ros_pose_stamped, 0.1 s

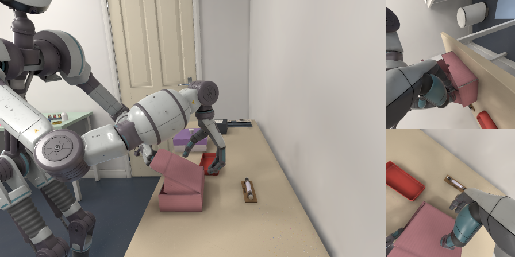R 731 8 923, -54 -9 -84, 83 13 -55, 86, tips 21 5 153, 30 111 154, 5 111 155. L 604 87 871, 94 15 -31, -14 99 7, 0, tips 22 -46 152, 29 -65 154, 7 -67 153. Base. Camera 932 -795 1295, -25 92 -29, 97 24 -6
right_pose: {position: {x: 0.7315, y: 0.0082, z: 0.9234}, orientation: {x: -0.622, y: -0.729, z: 0.219, w: 0.182}}
right_gripper: {position: 0.0855}
right_thumb: {thumb_x: 0.0211, thumb_y: 0.0054, thumb_z: 0.1529}
right_index: {index_x: 0.0301, index_y: 0.1113, index_z: 0.1544}
right_middle: {middle_x: 0.0053, middle_y: 0.1113, middle_z: 0.1546}
left_pose: {position: {x: 0.6036, y: 0.0871, z: 0.8709}, orientation: {x: -0.036, y: 0.808, z: 0.068, w: 0.584}}
left_gripper: {position: 0.0000}
left_thumb: {thumb_x: 0.0220, thumb_y: -0.0459, thumb_z: 0.1525}
left_index: {index_x: 0.0294, index_y: -0.0646, index_z: 0.1545}
left_middle: {middle_x: 0.0065, middle_y: -0.0669, middle_z: 0.1533}
base: {forward: 0.0000, left: 0.0000, turn_left: 0.000}

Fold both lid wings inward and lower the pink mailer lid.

right_pose: {position: {x: 0.7237, y: 0.0090, z: 0.9042}, orientation: {x: -0.623, y: -0.732, z: 0.211, w: 0.179}}
right_thumb: {thumb_x: 0.0212, thumb_y: 0.0058, thumb_z: 0.1529}
right_index: {index_x: 0.0301, index_y: 0.1114, index_z: 0.1544}
right_middle: {middle_x: 0.0053, middle_y: 0.1115, middle_z: 0.1546}
left_pose: {position: {x: 0.6039, y: 0.0872, z: 0.8703}, orientation: {x: -0.036, y: 0.809, z: 0.068, w: 0.583}}
left_thumb: {thumb_x: 0.0233, thumb_y: -0.0551, thumb_z: 0.1496}
left_index: {index_x: 0.0293, index_y: -0.0558, index_z: 0.1508}
left_middle: {middle_x: 0.0065, middle_y: -0.0667, middle_z: 0.1531}
